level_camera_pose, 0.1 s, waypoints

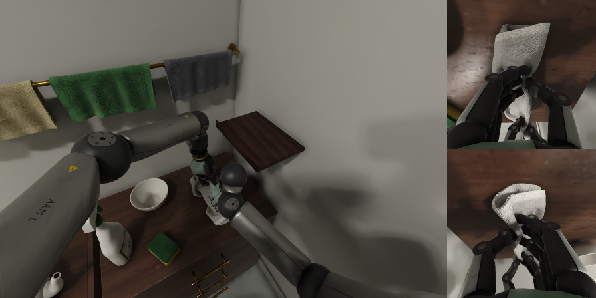R -11 633 390, -17 96 23, -83 -2 -55, 3, tips 0 -15 144, 23 -1 145, 0 6 147, -23 -2 145. L -81 632 501, 5 100 4, 88 -6 48, 4, tips 0 16 143, 23 3 145, 0 -5 146, -23 0 145. Base. Head -8 42. Camera 707, 0 67 74, 100 0 0
R497658348483596523417498445003t500500500i500500500m500500500r500500500 L480658375505600504588494548004t500500500i500500500m500500500r500500500 B500500500 E500500

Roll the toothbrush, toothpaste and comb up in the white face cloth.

R497658348483596522417498445000t500507497i500501500m500494498r500499499 L480658375505600504588494548000t500495498i500501500m500505498r500501500
